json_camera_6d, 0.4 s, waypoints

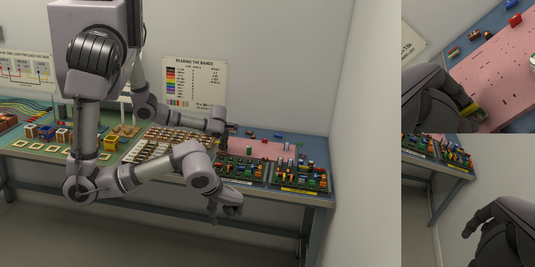R 64 243 1113, -3 90 42, 81 -23 54, 27, tips 15 18 124, 23 75 126, 5 43 74, -11 40 66, -27 37 59. L 106 58 1818, -3 91 42, -24 40 -88, 3, tips 14 -38 124, 21 -56 126, 5 -57 125, -12 -43 56, -28 -40 51. Base. Camera 844, 3 -91 -42
{"right": {"position": [0.064, 0.243, 1.113], "rotation": [-0.583, -0.360, 0.729, 0.812, -0.227, 0.537], "gripper": 0.027, "thumb": [0.015, 0.018, 0.124], "index": [0.023, 0.075, 0.126], "middle": [0.005, 0.043, 0.074], "ring": [-0.011, 0.040, 0.066], "little": [-0.027, 0.037, 0.059]}, "left": {"position": [0.106, 0.058, 1.818], "rotation": [0.971, 0.131, -0.200, -0.237, 0.404, -0.884], "gripper": 0.003, "thumb": [0.014, -0.038, 0.124], "index": [0.021, -0.056, 0.126], "middle": [0.005, -0.057, 0.125], "ring": [-0.012, -0.043, 0.056], "little": [-0.028, -0.040, 0.051]}, "base": [0.000, 0.000, 0.000]}

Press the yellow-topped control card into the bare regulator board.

{"right": {"position": [0.065, 0.243, 1.113], "rotation": [-0.583, -0.360, 0.729, 0.812, -0.228, 0.537], "gripper": 0.026, "thumb": [0.015, 0.018, 0.124], "index": [0.023, 0.075, 0.126], "middle": [0.005, 0.043, 0.074], "ring": [-0.011, 0.040, 0.066], "little": [-0.027, 0.037, 0.059]}, "left": {"position": [0.108, 0.049, 1.812], "rotation": [0.971, 0.133, -0.200, -0.238, 0.402, -0.884], "gripper": 0.000, "thumb": [0.021, -0.079, 0.100], "index": [0.019, -0.031, 0.114], "middle": [0.005, -0.037, 0.113], "ring": [-0.012, -0.042, 0.056], "little": [-0.027, -0.040, 0.051]}, "base": [0.000, 0.000, 0.000]}
